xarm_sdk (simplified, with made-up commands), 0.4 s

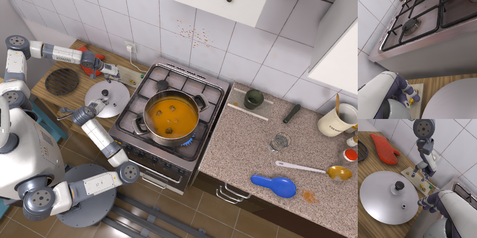R 350 177 227, -1 8 -100, 61 79 6, 96, tips 15 -12 123, 21 106 124, 4 106 125, -13 107 122, -28 104 102. L 510 407 129, -1 0 -100, -95 31 1, 26, tips 15 -17 125, 15 -72 126, 6 -44 74, -10 -41 66, -21 -39 60. Base. Camera 427 -516 1326, 24 38 -89, 89 -46 5
right.set_servo_cartesian([350.1, 176.8, 226.6, 176.5, -3.2, 142.7])
right.set_gripper_position(850)
right.move_thumb(15.1, -12.3, 123.0)
right.move_index(21.1, 105.8, 124.2)
right.move_middle(4.2, 105.8, 125.3)
right.move_ring(-12.5, 106.7, 121.6)
right.move_little(-28.1, 104.4, 102.2)
left.set_servo_cartesian([510.1, 406.8, 128.7, 179.6, -0.4, -108.0])
left.set_gripper_position(226)
left.move_thumb(14.8, -17.2, 125.0)
left.move_index(14.8, -71.9, 125.8)
left.move_middle(6.5, -43.7, 74.1)
left.move_ring(-9.6, -40.6, 65.8)
left.move_little(-21.2, -39.2, 59.5)
base.move(0.0, 0.0, 0.0)

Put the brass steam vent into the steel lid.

right.set_servo_cartesian([388.0, 155.1, 321.8, 171.3, -10.7, 131.4])
right.move_thumb(14.9, -12.0, 123.1)
right.move_index(21.1, 105.6, 124.3)
right.move_middle(4.2, 106.0, 125.3)
right.move_ring(-12.6, 106.7, 121.6)
left.set_servo_cartesian([581.1, 431.4, 127.0, 179.8, 0.2, -77.2])
left.set_gripper_position(74)
left.move_thumb(15.1, -25.7, 123.3)
left.move_index(15.1, -64.9, 124.1)
left.move_middle(5.5, -43.7, 74.0)
left.move_ring(-10.5, -40.6, 65.8)
left.move_little(-21.2, -38.2, 59.5)
base.move(0.0, 0.1, 0.0)
